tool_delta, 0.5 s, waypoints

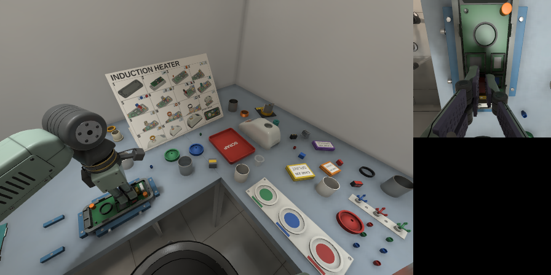R -228 418 212, 0 100 0, -55 0 83, 8. Base. Camera 466, 0 68 73, 100 0 0

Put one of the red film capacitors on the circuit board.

R500500503500500500507 B500500500
